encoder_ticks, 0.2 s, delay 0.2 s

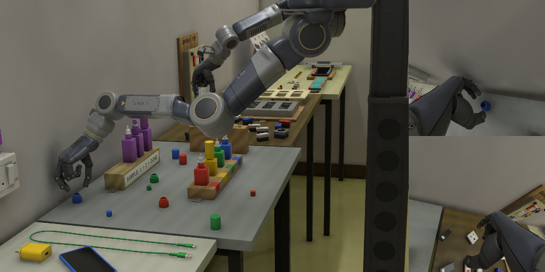R joints 64 99 -111 96 58 -53 78, 539 -371 170, 0 0 -100, 88 -48 0, 47, tips 15 4 124, 15 89 125, 6 43 74, -10 40 66, -22 39 60. L joints 23 55 -48 44 8 -64 55, 688 325 52, 0 0 -100, -77 -64 0, 36, tips 15 -22 124, 24 -72 125, 6 -73 125, -10 -40 66, -21 -39 60. Torso joints 598. Base. Camera -116 1641 576, 30 -92 -26, -95 -30 -4
2771,3172,785,3136,2707,1443,2932,47,15,4,124,15,89,125,6,43,74,-10,40,66,-22,39,60,2312,2672,1506,2549,2139,1315,2672,36,15,-22,124,24,-72,125,6,-73,125,-10,-40,66,-21,-39,60,598,0,0,2048

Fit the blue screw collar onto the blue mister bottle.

2771,3172,785,3136,2708,1443,2931,47,15,5,124,15,89,125,6,43,75,-10,40,66,-21,39,60,2309,2667,1505,2531,2134,1336,2677,36,15,-21,124,24,-72,125,6,-73,126,-10,-40,67,-21,-40,59,598,0,0,2048
